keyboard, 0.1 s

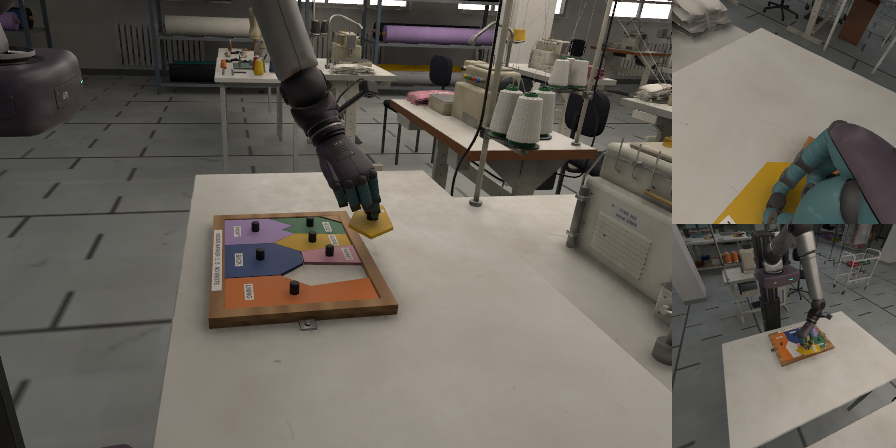R 74 325 796, 34 93 13, 36 0 -93, 3, tips 15 32 124, 16 57 126, 6 44 69, -10 40 62, -20 38 55. Base. Camera 427, 2 40 91, 100 -4 0

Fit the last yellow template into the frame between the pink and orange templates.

> a5 s3 e4 x3
